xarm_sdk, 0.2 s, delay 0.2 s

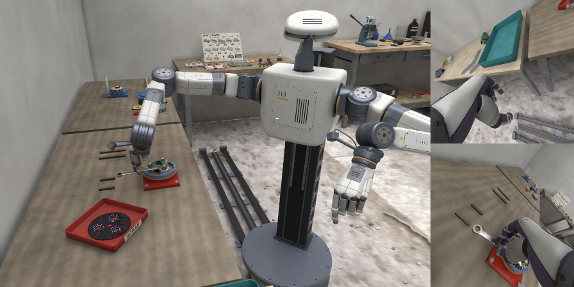R 506 -457 83, -4 -3 -100, -57 -82 4, 8, tips 15 36 124, 23 59 125, 6 59 126, -11 43 56, -22 42 51. L 500 270 163, 0 0 -100, -99 17 0, 32, tips 15 -14 124, 15 -79 126, 6 -43 74, -9 -40 66, -21 -39 60. Base. Camera 1263 345 705, -77 -47 -44, -52 86 -1
right.set_servo_cartesian([506.4, -457.1, 83.1, 177.5, 0.9, -34.6])
right.set_gripper_position(72)
right.move_thumb(15.3, 35.9, 124.5)
right.move_index(23.3, 59.3, 125.2)
right.move_middle(6.3, 58.8, 125.5)
right.move_ring(-10.5, 42.7, 56.1)
right.move_little(-21.9, 41.7, 51.3)
left.set_servo_cartesian([499.5, 270.4, 162.7, 179.9, -0.1, -99.9])
left.set_gripper_position(283)
left.move_thumb(14.6, -14.3, 124.4)
left.move_index(15.0, -79.2, 125.6)
left.move_middle(6.0, -43.2, 74.0)
left.move_ring(-9.5, -40.2, 65.8)
left.move_little(-21.1, -38.9, 59.8)
base.move(0.0, 0.0, 0.0)

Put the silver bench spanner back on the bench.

right.set_servo_cartesian([508.6, -457.5, 87.2, 177.5, 0.9, -34.6])
right.set_gripper_position(0)
right.move_thumb(16.6, 54.9, 117.5)
right.move_index(21.9, 50.3, 122.2)
right.move_middle(5.8, 49.4, 121.2)
right.move_ring(-10.3, 42.6, 56.2)
right.move_little(-21.4, 41.7, 51.3)
left.set_servo_cartesian([499.5, 270.3, 162.7, 179.9, -0.1, -99.9])
left.set_gripper_position(284)
left.move_thumb(14.8, -13.8, 124.9)
left.move_index(15.0, -79.4, 125.7)
left.move_middle(6.0, -43.3, 74.0)
left.move_ring(-9.5, -40.4, 65.7)
left.move_little(-20.9, -38.9, 59.9)
base.move(-0.1, -0.1, 0.0)
